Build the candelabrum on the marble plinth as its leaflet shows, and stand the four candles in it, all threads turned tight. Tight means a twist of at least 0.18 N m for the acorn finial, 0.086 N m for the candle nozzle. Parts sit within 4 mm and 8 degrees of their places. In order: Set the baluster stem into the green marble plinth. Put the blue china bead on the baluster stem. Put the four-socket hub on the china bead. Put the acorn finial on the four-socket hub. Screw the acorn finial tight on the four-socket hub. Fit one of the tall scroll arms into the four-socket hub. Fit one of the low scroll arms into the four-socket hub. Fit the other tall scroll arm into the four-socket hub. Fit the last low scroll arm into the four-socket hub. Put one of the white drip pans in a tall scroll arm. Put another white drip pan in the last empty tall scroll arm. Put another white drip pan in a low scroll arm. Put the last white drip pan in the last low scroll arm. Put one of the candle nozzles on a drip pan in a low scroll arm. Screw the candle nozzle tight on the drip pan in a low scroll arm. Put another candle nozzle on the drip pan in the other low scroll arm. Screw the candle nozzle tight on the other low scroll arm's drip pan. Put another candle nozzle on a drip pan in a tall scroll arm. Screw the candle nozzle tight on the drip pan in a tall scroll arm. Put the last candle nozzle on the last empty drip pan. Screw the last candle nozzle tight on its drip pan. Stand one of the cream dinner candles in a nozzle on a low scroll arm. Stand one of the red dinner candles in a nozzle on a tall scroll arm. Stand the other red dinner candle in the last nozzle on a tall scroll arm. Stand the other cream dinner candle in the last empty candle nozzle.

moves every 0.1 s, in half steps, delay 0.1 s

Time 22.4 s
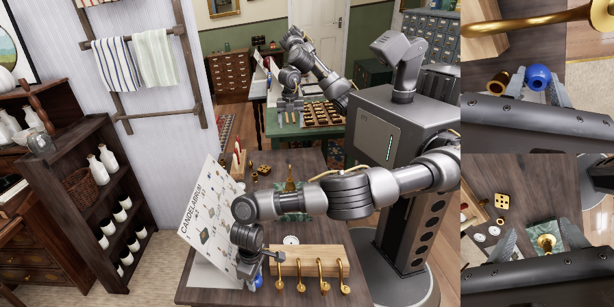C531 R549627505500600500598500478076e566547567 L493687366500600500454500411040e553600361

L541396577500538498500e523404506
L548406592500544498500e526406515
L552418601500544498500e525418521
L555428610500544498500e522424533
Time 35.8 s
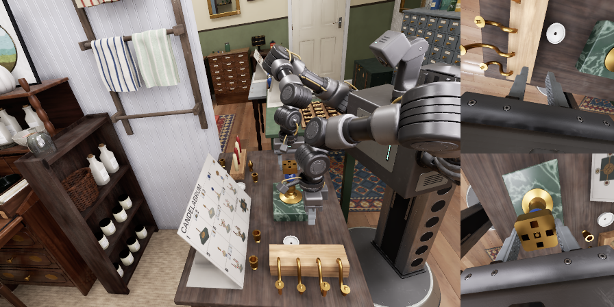C531 R537647455500600500401500513056e539556514 L541650392500600500511500599031e581553350

R500510500
R500508500
R500508500
R502508500
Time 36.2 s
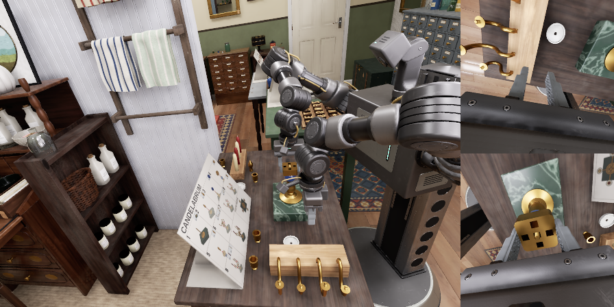C531 R537649455500600500401500513056e538557514 L541650392500600500511500599031e581553350

R502508500
hold
R500500500
hold
hold
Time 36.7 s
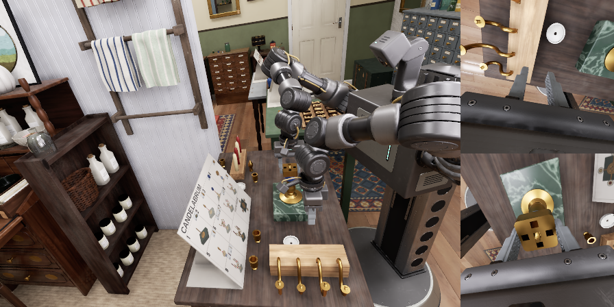C531 R538650455500600500401500513056e538558514 L541650392500600500511500599031e581553350

R500502500500500500512
hold
hold
hold
R500490500
